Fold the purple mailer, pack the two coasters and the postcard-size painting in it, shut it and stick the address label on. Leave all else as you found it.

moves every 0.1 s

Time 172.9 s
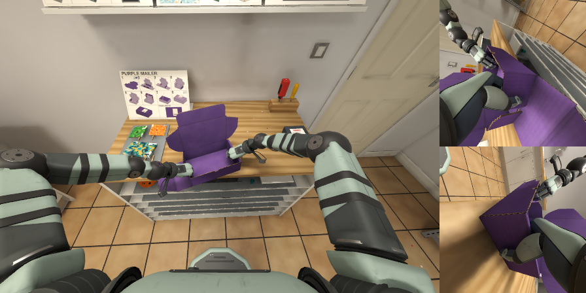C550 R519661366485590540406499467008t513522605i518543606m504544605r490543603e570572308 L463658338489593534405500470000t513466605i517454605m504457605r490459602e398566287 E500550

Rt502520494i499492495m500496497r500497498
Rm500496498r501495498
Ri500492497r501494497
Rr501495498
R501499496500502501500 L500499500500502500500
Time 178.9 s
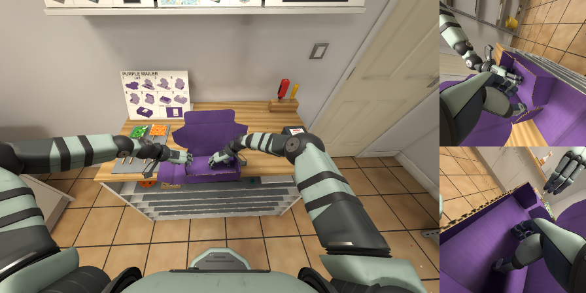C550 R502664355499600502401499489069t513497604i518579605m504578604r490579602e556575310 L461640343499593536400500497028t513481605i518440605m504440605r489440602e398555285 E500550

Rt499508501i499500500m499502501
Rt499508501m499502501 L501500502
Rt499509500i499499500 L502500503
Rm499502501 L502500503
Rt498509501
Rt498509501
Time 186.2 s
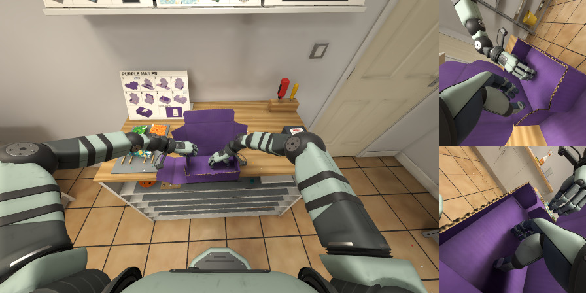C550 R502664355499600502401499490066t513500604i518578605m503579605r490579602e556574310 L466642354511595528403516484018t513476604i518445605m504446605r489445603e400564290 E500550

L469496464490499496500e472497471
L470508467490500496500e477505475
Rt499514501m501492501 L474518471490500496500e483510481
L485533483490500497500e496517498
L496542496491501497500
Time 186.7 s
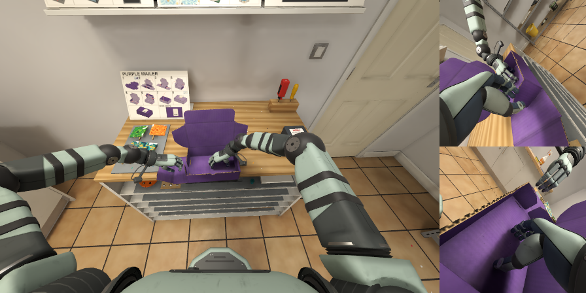C550 R502664355499600503401499490066t512500605i518578605m503579605r490579602e556575311 L452648338518598510404520479018t513476604i518445605m504446605r489445603e390567280 E500550

L511529510494504498500
Rt499514500 L524509517498506500500
L530500513500508500500
L530500505500508500500
Rm500493501 L528500498
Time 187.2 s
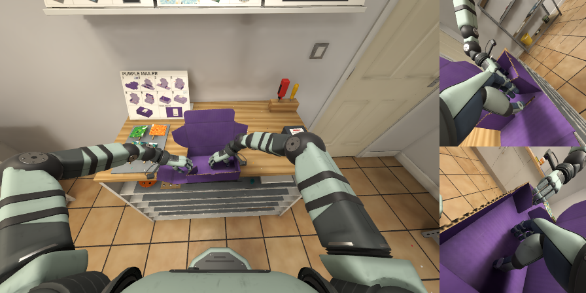C550 R502663355499600502401499490066t513500604i518578605m504579605r490579602e556574310 L463655342521598503403521490018t513476604i518446605m504446605r489445603e401571291 E500550

L526500492
L522500488
L517501487i500500501
Rt498514501 L512501487
L507497488t500502500i500497501m500498500r500498500
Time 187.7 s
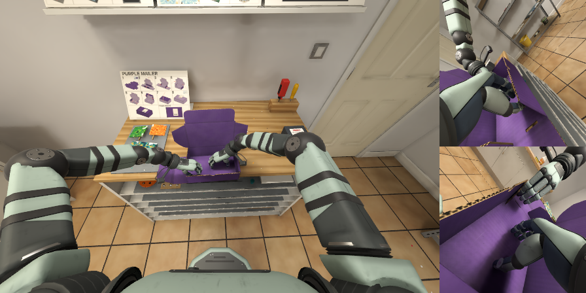C550 R502664355499600502401499490066t513500604i518578605m504578605r490579602e556574310 L473655336521598503403521490016t513476604i517448605m504446605r489445603e402571292 E500550

Rt498514501m499493501 L497478491t500506500i501490500m500494500r500495500
Rm498494501 L485458494500500499500t500509500i501485500m500491500r500491500e481478480
L469462487501497494500t500511500i501482499m500489500r500490500e466489463
Rm498494501 L457478477502493488500t500510500m500490500r500490500e456507446
L451494469502490484500t500507500i500495500e455520434
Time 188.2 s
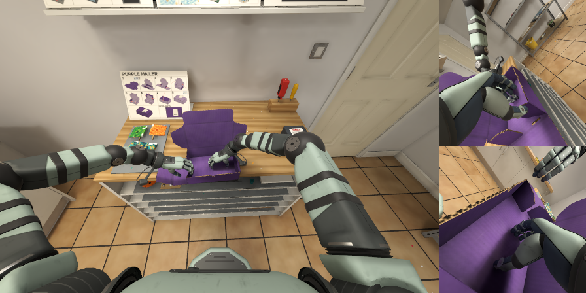C550 R501663355499600502401499489066t512500605i518578605m504579605r490579602e555574311 L461640329529596506406529485043t513487605i518429605m504434605r489434603e388566276 E500550

L452504467503488482500i500501500e464525431
Rm498493501 L455516468503488481500
L462527472503488482500
Rt500513500 L477536484503489485500
Rm498494501 L491542496502491488500
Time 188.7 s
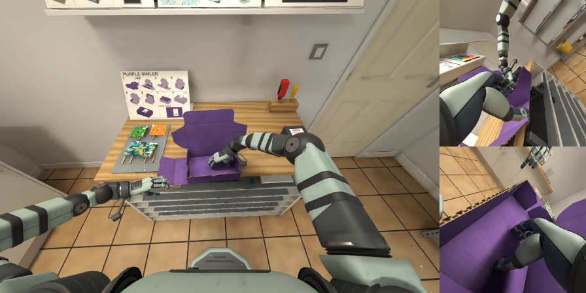C550 R502664355499600502401499489066t511500605i518578605m503579605r490579602e556575311 L442650315555580521426559469048t513491605i518430605m504431605r489430603e378579252 E500550

L498544502502492489500
Rt501513501 L501543503502493490500e520545533
L503543502502494491500
L504539502502495492500
L502525501501496495500
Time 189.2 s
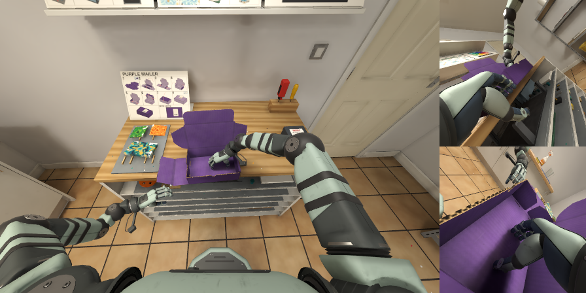C550 R502664355499600502401499489066t512500604i518578605m503578605r490579602e556575311 L442673315566568531442573463048t513491605i518430605m504430605r489430603e388603265 E500550

Rt501513501
hold
Rm498495502 L501500501500500500500
hold
hold
hold
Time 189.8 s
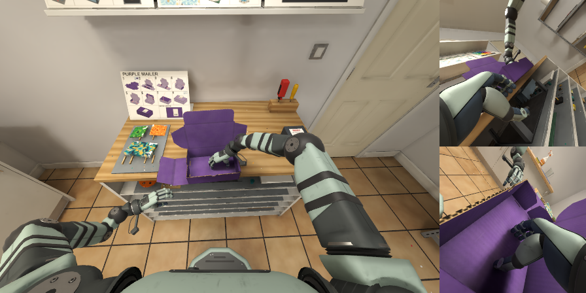C550 R502664355499600502401499489066t512500605i518578605m503578605r490579602e556575311 L442675315567567532444574463048t513491605i518430605m504430605r489430603e389606265 E500550

hold
Rt502512501 L503503514
L506505527
L508506532
Rm498496501 L506505529
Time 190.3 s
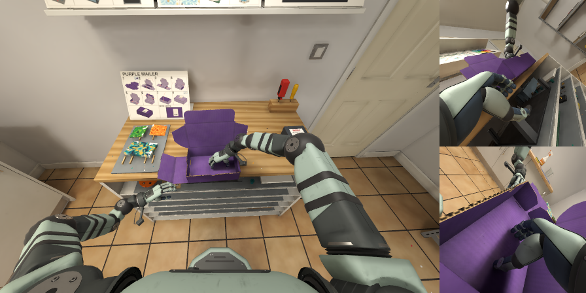C550 R502664355499600503401499489065t512500605i518578605m502578605r490579602e556575311 L444677323567567532444574463048t513491605i518430605m504430605r490431603e394610268 E500550

L504501520
L502496510r500499499
L503492505500499500500m499498500r500498499
Rt501511500m502497501 L504488503500498501500
Rm503498501 L504483503m498497501
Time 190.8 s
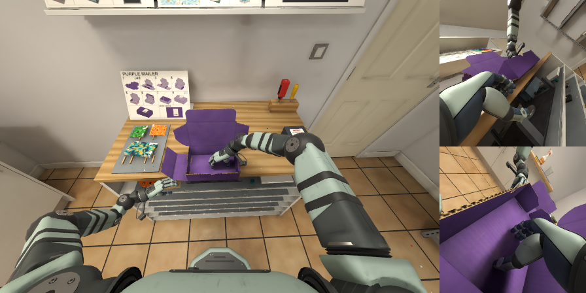C550 R502664356499600503400499490065t513500605i518578605m500577605r489579602e556575310 L445674328567567533445574462047t513491605i518430605m504432605r489430602e394609270 E500550

L503479503500500503500
Rt500511501m504498502 L504472504498502508500m498496501
Rm503498502 L507467504496503512500m498495500r500500501e479445500
L513467504495505515500e483445497
Rm503498501 L518469504494507518500m498494500r500501500e490449499
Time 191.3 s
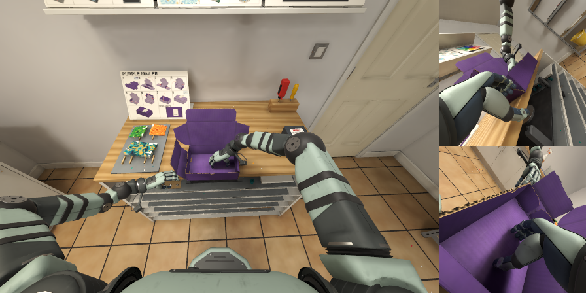C550 R502664356499600503400499491064t513501605i518578605m501578605r489579602e557574310 L449660329554581525428559462046t513491605i518430605m504434605r489429602e386586271 E500550

Rm504498501 L520473506494509520500m498492500
Rt500509500 L519478506494510519500t500498500i500502500m499499500r500501500
Rm504498501 L516475507494510516500t500495500i500505501m499504500r501502500
Rm504499502 L513469509494509513500t500495500m500505500r501500500
Rt500508501m503500502 L515467509494508512500i500502500m500501500r500497500
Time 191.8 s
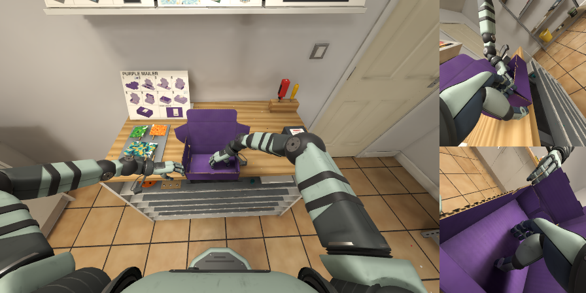C550 R502664356499600503400499490063t512502604i518578605m504577605r490579602e557575310 L455647331530595507409531471039t513487605i518434606m504436605r490436602e389566276 E500550

Rm501501501 L514474509493507512500t501485497i500509498m500503499
Rt501507501 L518479511493506512500t502476494i500514497m499506498
R503516494 L522485514494506511500t500502500i500499500m499498500
Rt502506501 L523496512493507511500i500494501m499495501
Rm501501501 L522505510494506511500m500493502
